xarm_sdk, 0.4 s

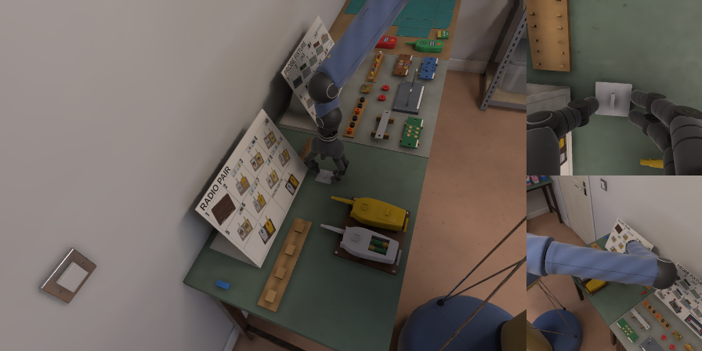R 639 -374 34, 4 0 -100, -98 18 -4, 42, tips 0 -33 177, 15 32 178, -15 32 178. Base. Camera 541 371 979, 26 -57 -78, -96 -24 -15
arm.set_servo_cartesian([638.7, -374.0, 34.4, -177.8, 0.2, -100.1])
arm.set_gripper_position(237)
arm.move_thumb(0.0, -33.1, 176.6)
arm.move_index(15.2, 32.0, 178.3)
arm.move_middle(-15.2, 31.6, 177.9)
base.move(0.0, 0.0, 0.0)

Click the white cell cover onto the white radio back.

arm.set_servo_cartesian([638.7, -373.8, 24.1, -177.9, 0.3, -100.1])
arm.set_gripper_position(236)
arm.move_thumb(0.0, -33.2, 176.6)
arm.move_index(15.2, 31.7, 178.2)
arm.move_middle(-15.2, 31.5, 177.9)
